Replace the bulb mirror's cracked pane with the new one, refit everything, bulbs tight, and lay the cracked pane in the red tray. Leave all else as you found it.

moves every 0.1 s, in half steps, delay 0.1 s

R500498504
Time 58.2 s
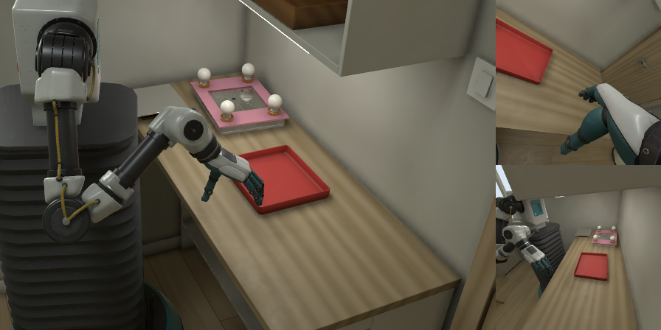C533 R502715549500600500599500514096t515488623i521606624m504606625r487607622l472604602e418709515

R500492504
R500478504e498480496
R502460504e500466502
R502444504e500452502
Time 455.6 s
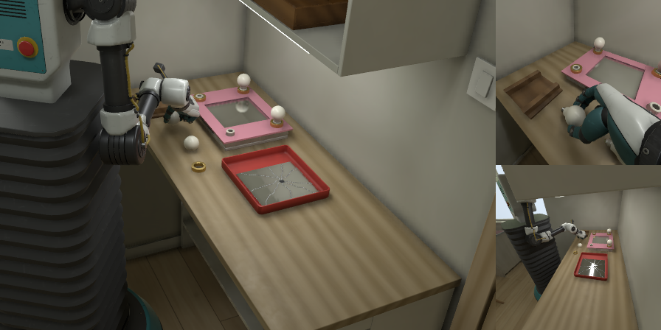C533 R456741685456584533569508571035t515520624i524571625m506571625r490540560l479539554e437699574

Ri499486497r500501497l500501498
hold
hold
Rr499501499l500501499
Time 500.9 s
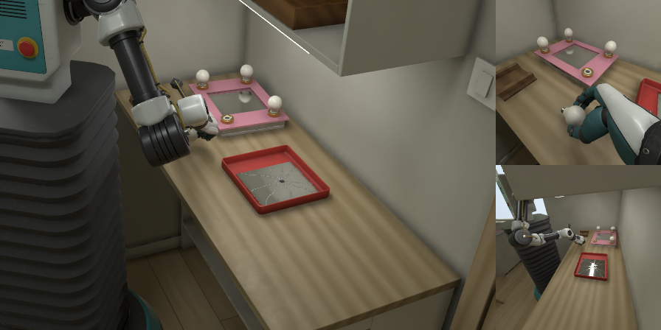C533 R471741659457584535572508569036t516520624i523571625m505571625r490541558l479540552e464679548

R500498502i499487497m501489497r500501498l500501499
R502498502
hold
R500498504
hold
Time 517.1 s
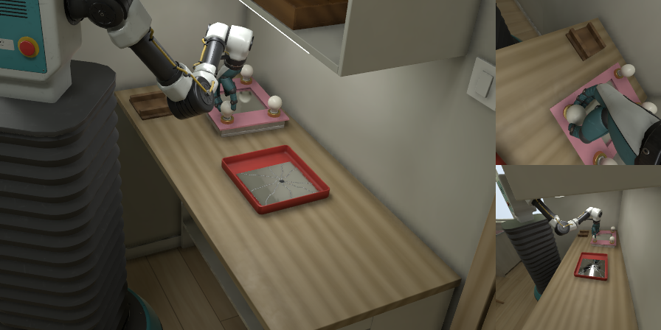C533 R497732688521592468449538577035t515523624i524573625m506573625r490540561l479539555e473688612

R504496498502626500500
R504496498500626500500r500501497l500501498
R504496496500628498500
R503496494500630498500
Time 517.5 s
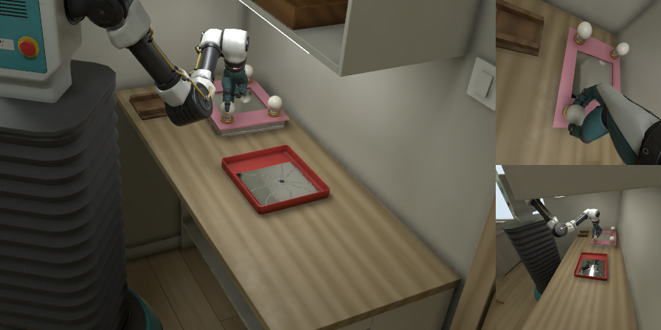C533 R497732688490593464524538589035t515523624i525573625m507573625r491540558l479540553e471690609

R503496494500628498500r499501499l500501498
R501496494500628498500
R501496492500628498500
R499496492500630498500i497486497r500501499l500501499
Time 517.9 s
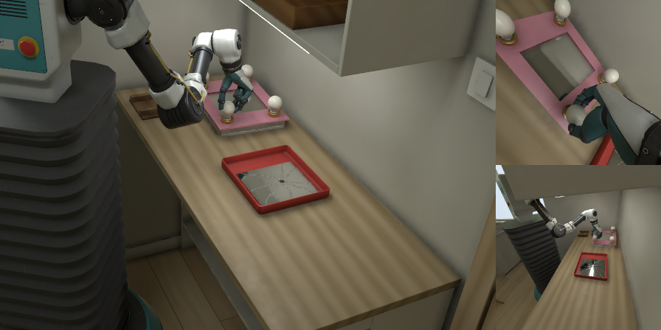C533 R497732688466593484584537540035t516523624i525573625m507573625r490541557l478541551e465693611

R497496492500628500500
R497496494500604500500t501512498i499493499m500493499
R496496496500556498500t499500500i501500500m500499500r500499501l500499500
Rt500498500i501502500m500502500
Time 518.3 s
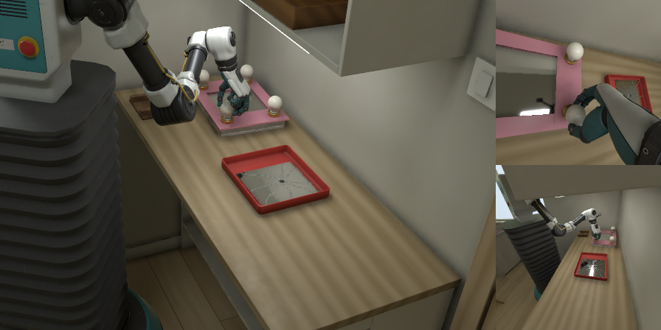C533 R497732688464593511588538472036t516522624i525573626m507573626r490542556l478542551e462693615

Rt500496500i500504500m500504500
Rt500491500i499508500m500508500r500499502l500500501
Rt500491500m500508499r500498503l501499503
Ri499504500m500504500r500499506l501498506
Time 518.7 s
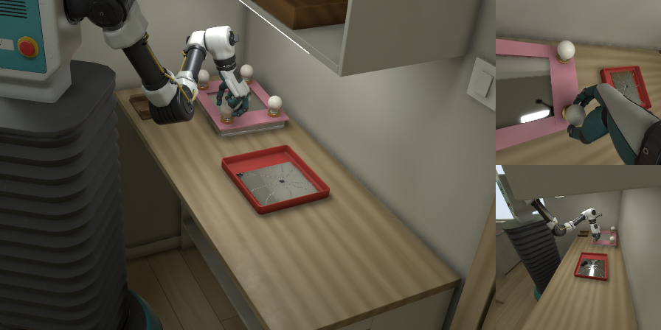C533 R497732687465593512588537470048t515516624i525580626m507579626r490540558l478541551e461693615

Rt500498500
R500498502500470500500i499499500
R500498504500424502500r500500502l500500502
R500496504500388500500r500500502
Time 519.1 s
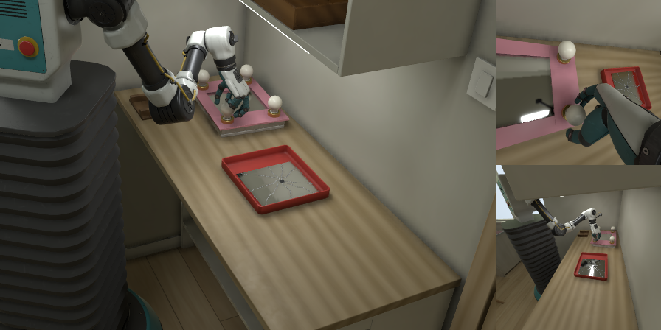C533 R497732688464593508591537480054t515512624i524582626m507582626r490540563l479539557e462693614

R498496504500372500500l500500502
R496496504500372500500r500501502
R495496506500372500500
R494496503502374500500l501500501
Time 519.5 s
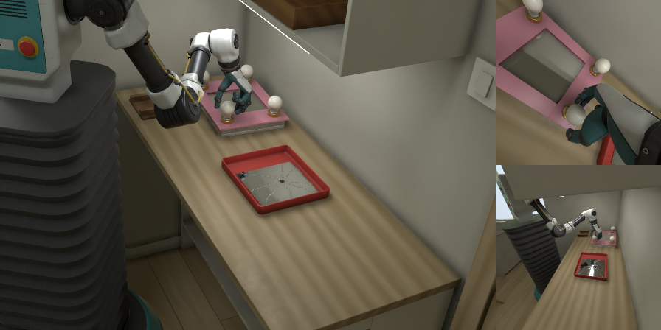C533 R497732688470593478576538554054t515512624i523581626m507582626r490540566l478539559e467692609

R492496503502372500500
R492498501500370500500
R492498501500372500500
R494496499500372500500
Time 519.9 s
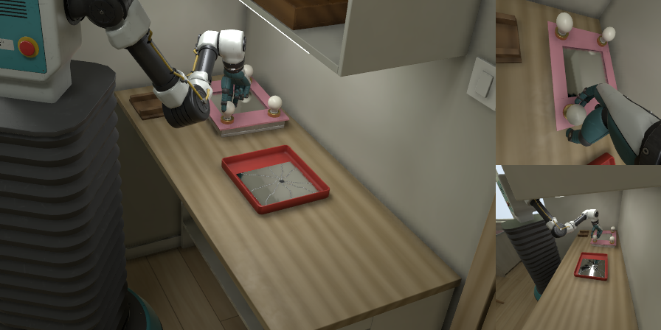C533 R497732688496593463509538592054t515512624i523581626m507582626r490541566l479539560e472689609

R492496497500372500500
R492496497500370500500
R494498495500372500500
R495496493500374500500
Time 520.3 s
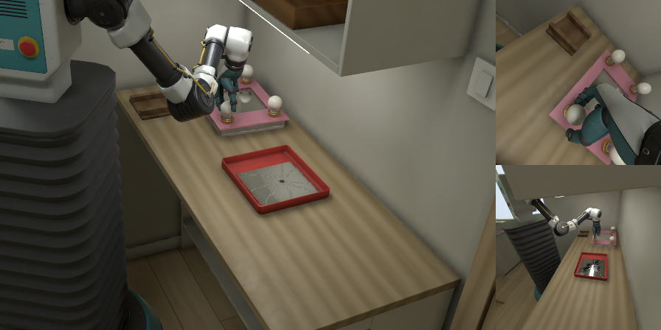C533 R497732688526593473436538567054t515512624i523581626m507582626r490541566l479539560e473687615

R497496494500374500500t500502501i500499500m499498500
R496496496500402500500t500512501i500488500m499487500
R498496498500448500500t500512500
Rt500507500i500492500m500492500
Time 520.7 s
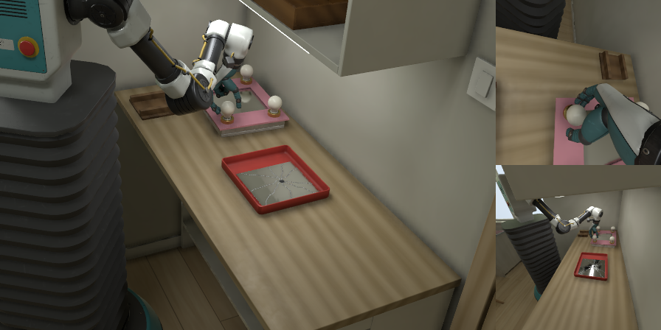C533 R497732688538593497408538508042t515518625i524575626m506575626r490541566l479539560e471687619

R500496498500502500500t500503498i500499499m500499498r500500499l500500499
R502496500500532500500t501513496i499495498m500495497r500500497l500500498
R502496502500578500500t502523493i499490497m500490495l500500497
R502496504500614500500m500488496r500500497
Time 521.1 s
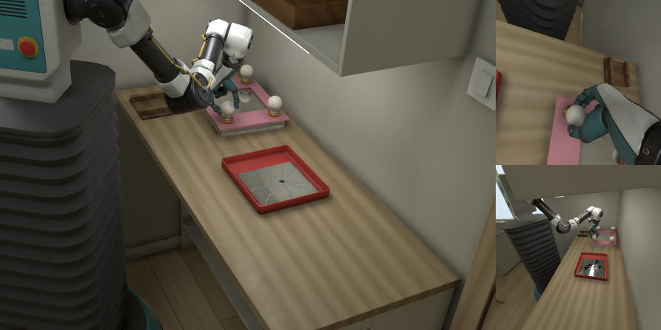C533 R497732688537593493409537517036t515523624i524574625m506574625r490540565l479539558e472687618

R502496504500628500500t502522494i498486497m500485496r500500497l501501497
R502496502500628498500i498486497r500500497
R502496502500628498500r500500497l501501498
R504496500500628498500r500500497l500500498
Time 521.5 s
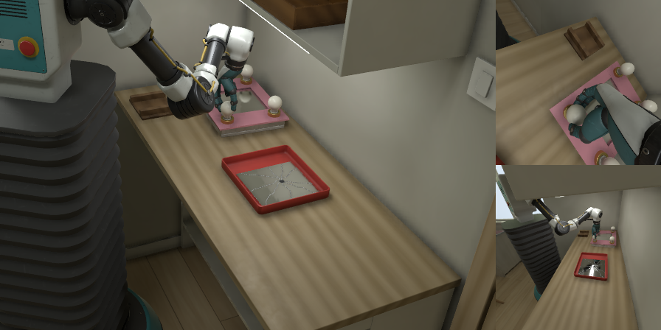C533 R497732688520593468451538578035t515523624i524573625m506573625r490540561l479540555e473688612

R504496498502628500500
R504496498502628498500t503522494r500501497l500500498
R504496496500628498500
R504496496500628500500
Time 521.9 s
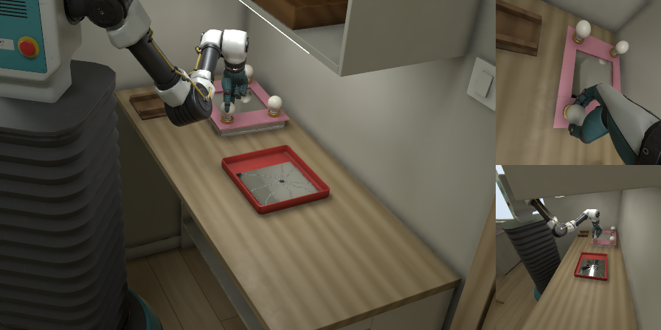C533 R497732688489593464527537589035t515523624i524573625m506573625r490541558l479540553e470690608

R503496494500628500500r499501499l500501499
R501496494500628500500
R501496492500628498500
R499496492500626498500m500487496r500501499l500501499
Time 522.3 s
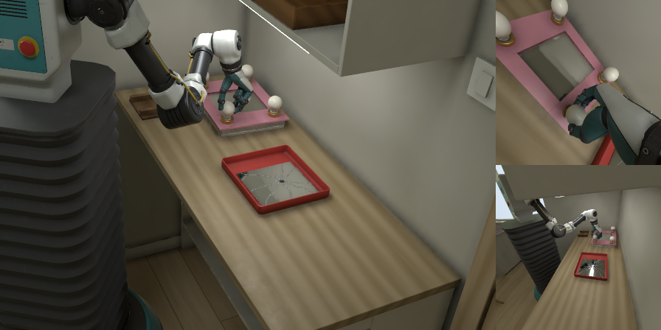C533 R497732688465593485584538538035t515523624i524573625m506573625r490542557l479541551e465693611

R497496492500626498500i498488497m500488496
R497496494500598500500t501511498i499494499m500494498
Rt500499500i500501500m499500500r500499501l500499501
Rt500497500i500502500m500502500
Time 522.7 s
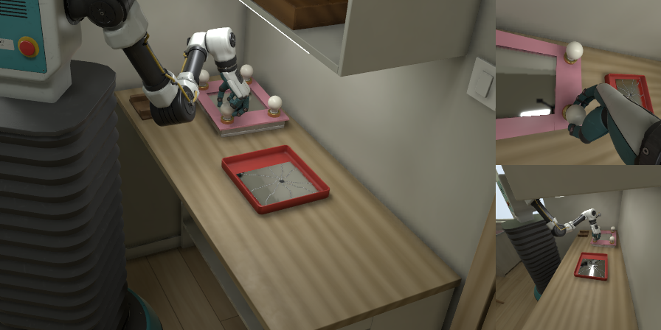C533 R497732688464593512588538472036t516522624i524573625m506573625r490543556l478542551e462693615

R498496500t500496500i500504500m500504500
R498496500t500491500i500508500m501508500r500499502l500500502
Ri500508500r500498503
Ri500504500m500504500r500499506l501499505
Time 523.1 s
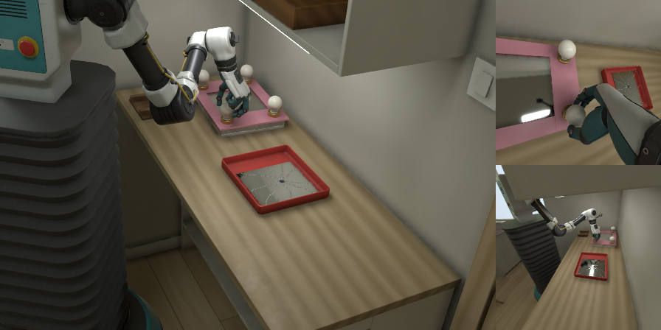C533 R497732688464593512588538471048t515516624i524579625m506579625r490541558l478541553e462693615

hold
R498496502500470500500r500500503l500500503
R500496504500426500500r500500502l500500502
R500496504500390500500r500500502l500500502
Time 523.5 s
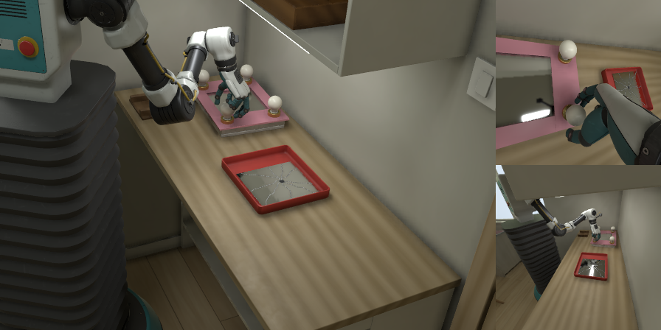C533 R497732688463593508591538482055t515512624i524582625m506582625r490540563l478540557e462693614

R498496504500374500500
R496496504500372500500r500500502
R494496503500372500500
R494498503500372500500l501499501
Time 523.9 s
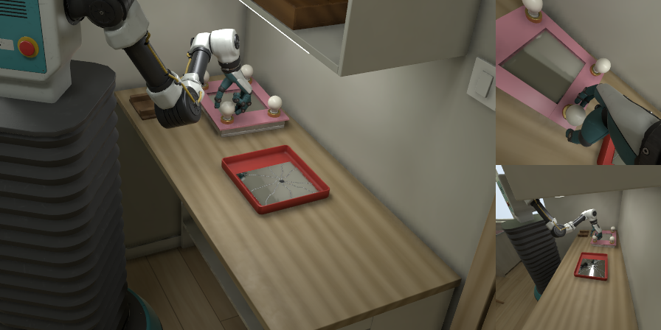C533 R497732688469592478576538553055t515512624i524582625m506582625r490540566l478540559e468692609

R492498503500370500500
R492498501502372500500
R492496501502372500500
R494496499500374500500
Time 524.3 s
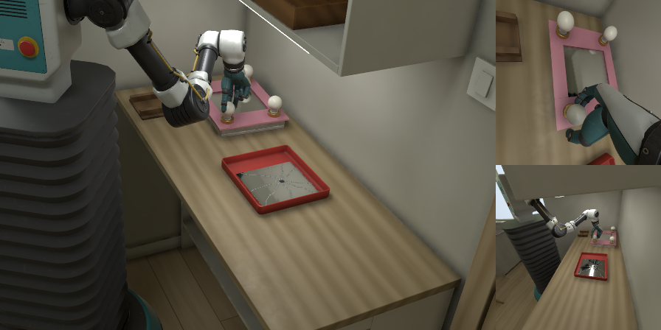C533 R497732688496593462509538592055t515512624i524582625m506582625r490540566l479539560e472689609

R492496497500372500500
R492496495500374500500
R492496495500372500500
R494496495500372500500
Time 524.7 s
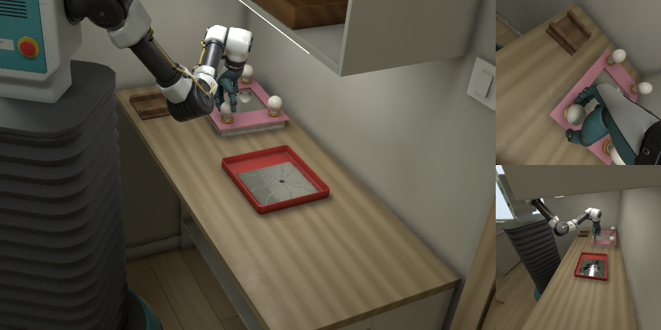C533 R497732687526592472437538568055t515512624i524582625m506582625r490540566l479539560e473687615

R497498494500372502500t500502501i500499500m500499500
R499498494500402502500t500513501i500488500m500488500
R498496498
Rt500511500i499489500m500489500
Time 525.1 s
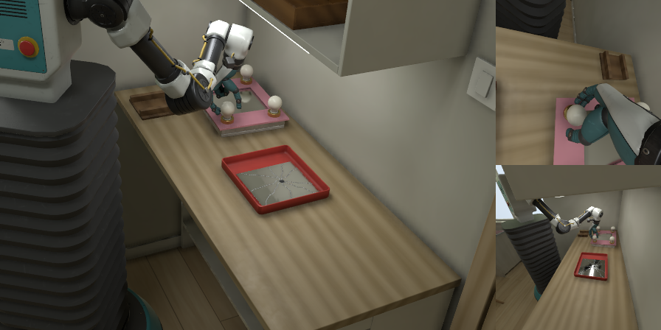C533 R497732688537593497408537508043t515518625i524576625m506576626r490540566l479539560e471687620

Rt500503499i499499500m500499499r500501499l500500499
R500496500500532498500t501513496i498494498m500495497r500500497l500500498
R502496502500578498500t502523493i498490497m500490495l501500497
R502496504500614498500i499488497m500488496r500500497
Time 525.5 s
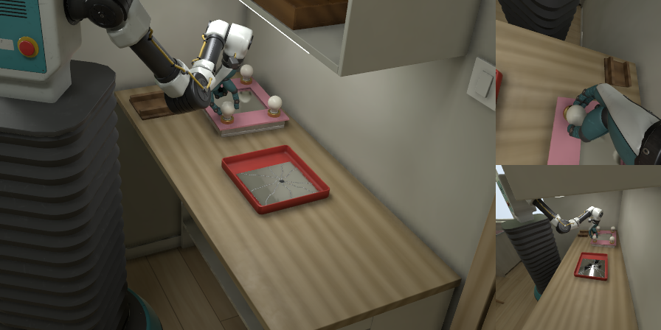C533 R497732688537593493409538517037t515522624i524574625m506574625r490540565l479539558e472687618

R502496504502626500500t502523494i499485497m500485496r500500497l501501497
R502496504502628500500r500500497
R504496502502628500500r500500497l500500498
R504496502500628498500r500500497l500500498
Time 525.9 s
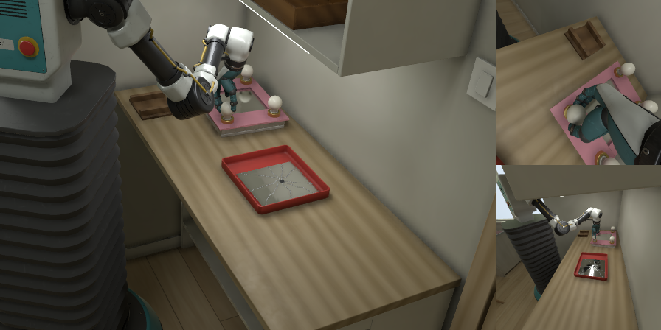C533 R497733688520593468451538579035t515523624i525573625m507573625r490540561l479540555e473688612

R504496500500626498500
R504496498500628498500r500501497l500501498
R504496496500630500500
R505496494500628500500
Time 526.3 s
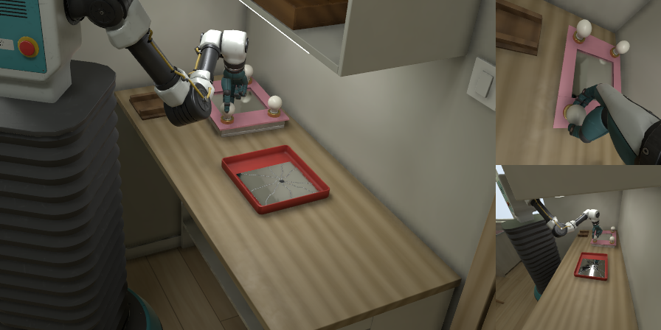C533 R497733688489593464526538589035t515523624i525573625m507573625r491540558l479540553e470690609

R505496494500628498500r499501499l500501499
R503496492500626498500
R501496492500628498500
R499496492500626500500t502524493r500501499l500501499
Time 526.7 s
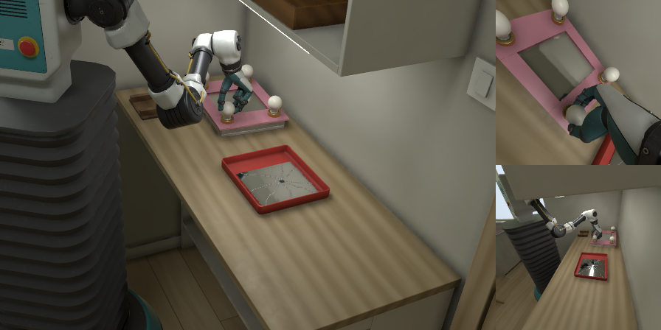C533 R497733688466593485584538538035t516522624i525573625m507573625r490541557l478541552e465693611

R499496492500628500500t502523494i498487497m499488496
R499496494500600498500t501511498i499494499m499494498
Rt500499500i500501500m500501500r500499501l500499501
R498494498t500498500i500503500m500502500
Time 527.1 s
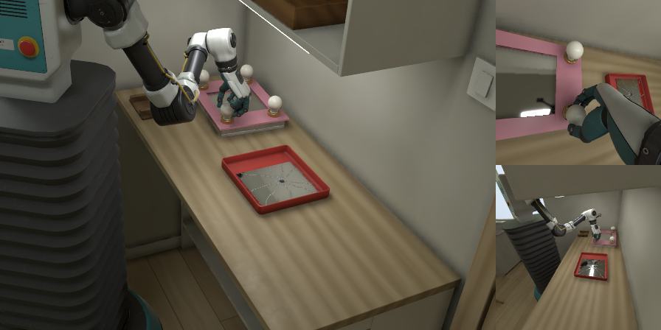C533 R497733688464593512588537472036t516522624i525573625m506573625r490542556l478542551e461693615

Rt500496500i500504500m501504500
Rt500491500i500509500m500509500r500499502l500500501
Ri499506500m500507500r500499504l500500503
Rt500495500r500499504l501499503
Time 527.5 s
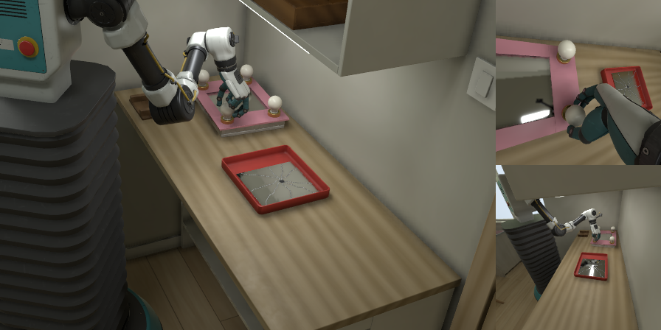C533 R498732687465593512588537471050t515515624i525580626m507580626r490540558l478541552e461693615

Rm499500500r500501505l501497504
R496498502500470500500m500499500r500501504l501498503
R498498504500424502500l501499503
R498498504500388502500r500500502
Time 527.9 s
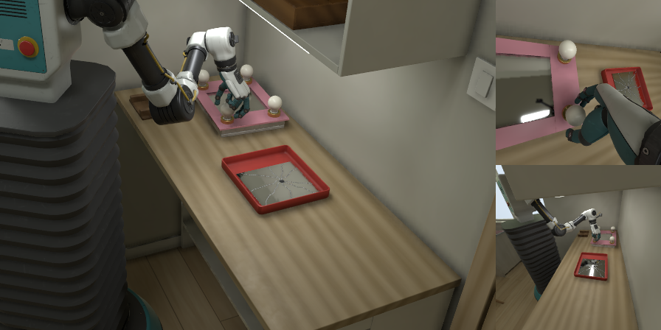C533 R497733688464593508591537481054t515512624i524582625m506581626r490541564l479539557e462693614

R498496504500376500500r500500502l500500502
R495496506500372500500
R494496503500370500500
R494496503500372500500
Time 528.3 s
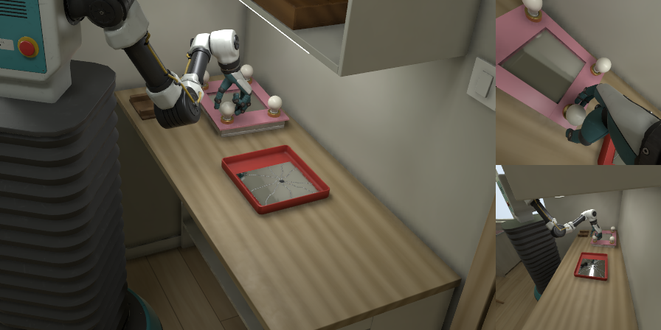C533 R497733688469592478575538554054t515512624i524582625m507581626r490541566l479539559e467692610

R494498503502372500500
R492498501502372500500
R492496501502372500500
R492496499500374500500
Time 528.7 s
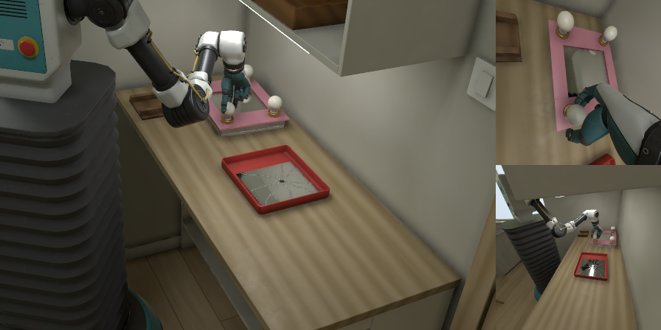C533 R497733688496593463509538592054t515512624i524582625m507581626r490541566l479539559e472689609

R492496497500372500500
R492498495500372500500
R494496495500374500500
R494496495500372502500
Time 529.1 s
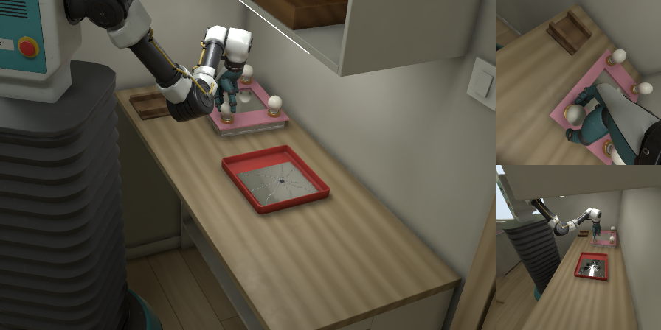C533 R497733687526593472437538568054t515512624i524582625m507581626r490541566l479539559e473687615

R497496494500372502500t500501500i500499500m500498500
R497498494500402500500t500512500i500488500m500488500
R498496498500448500500m500488500
Rt500512500i500489500m500494500
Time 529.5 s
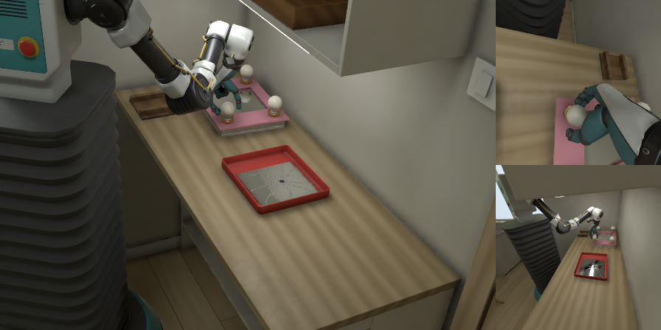C533 R497733688537593497408538508043t515517625i524576626m507575626r490541566l479539559e471687620

R500496500500502500500t500499500i500499500
R500496500500532498500t500512497i499493498m499491497r500500499l500501499
R502496502500578498500t501524493i498487497m499485495r500500497l501501498
R502496504500614498500t503533489i498482495m499481493l501501497
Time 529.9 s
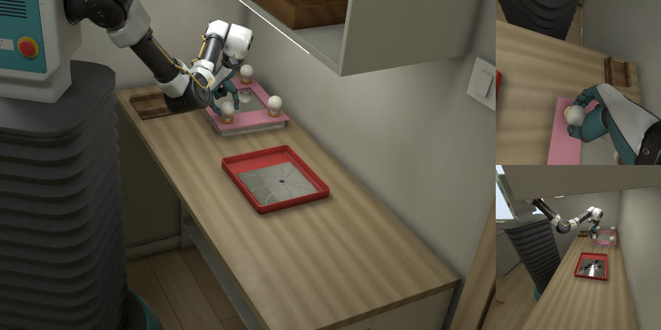C533 R497733688537593493409538517036t515521624i524572626m506573626r490541565l478539559e471687618

R502496504500626500500r500500497
R504496504502630500500t504532489i497481495m500480493r500500497l501500498
R504496502502628498500t504531489i497481495r500500497l500500498
R504496500500628498500t504530490i497482495r500500497l500500498
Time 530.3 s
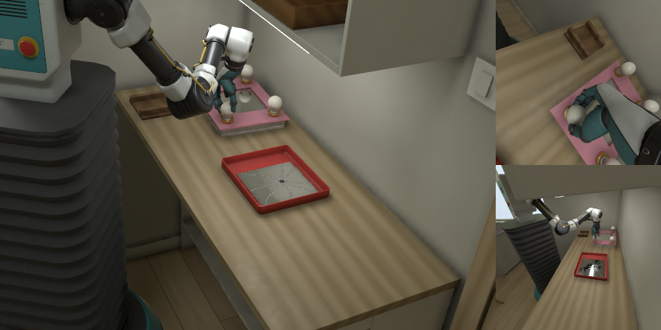C533 R497733688519593468451538578034t515523624i524572625m507573626r490541562l479540556e473688612

R504496498500630498500t503528491m499481493r500500497l500500498
R504496498500630498500t503526492i497483496m499482494l500501498
R504496496500628498500t503524493i498484496m499483494r500501497l500501498
R505496494500628498500t503523494i498485497m499484495l500501498
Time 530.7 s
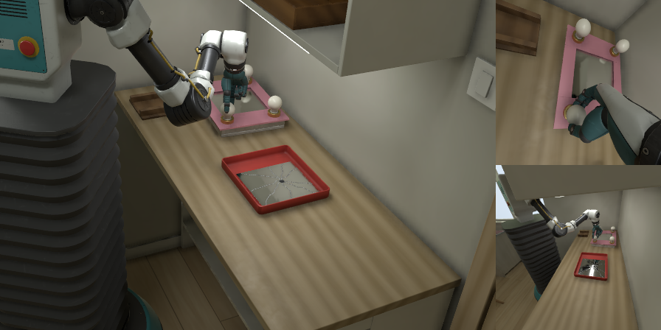C533 R497733688488592464528538588034t515523624i524572626m506573626r490540559l479540553e470690609

R503496492500628498500t503522494i498486497m500485495
R501496492500618498500t502521494r499501499l500501499
R499496494500602500500t502520495m500486496
R499496494500586500500i497487497r499501499
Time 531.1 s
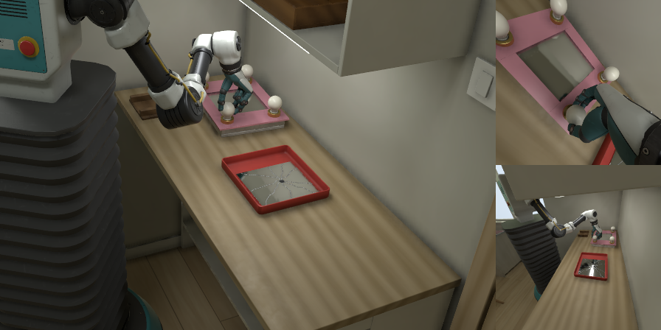C533 R497733688466593484583538541035t515523624i525572626m507573626r490542557l478541551e465693610

R497496494500578500500
R497496492498572498500
R497496492498568500500t507521495m499485495r500501500
R497496494498550500500
